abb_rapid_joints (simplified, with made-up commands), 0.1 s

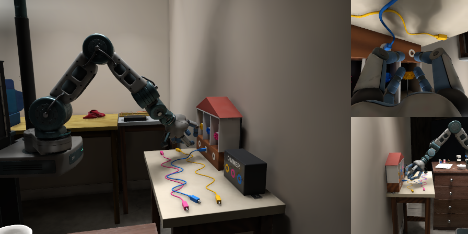R joints 55 -61 31 114 -31 -10 -77, 653 84 92, 57 56 -60, -20 80 56, 36, tips 0 -28 157, 27 0 157, 0 27 157, -28 0 157. Torso joints 536. Base. Camera 515 -1008 371, 7 98 -17, 100 -7 0
MoveAbsJ [55.0,-60.7,31.0,114.0,-30.5,-9.9,-76.6], v10, fine, tool0;
g_MoveTo 35.6;
Set_thumb [0.0,-27.6,157.0];
Set_index [26.7,0.0,157.4];
Set_middle [0.0,27.1,157.4];
Set_ring [-27.5,0.0,157.0];
Set_torso [535.7];
Set_base [0.0,0.0,0.0];

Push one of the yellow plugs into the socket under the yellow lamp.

MoveAbsJ [54.8,-57.2,34.5,107.0,-38.5,0.3,-83.1], v300, fine, tool0;
Set_thumb [0.0,-27.8,157.0];
Set_index [26.8,0.0,157.1];
Set_middle [0.0,26.7,157.0];
Set_ring [-28.2,0.0,157.1];
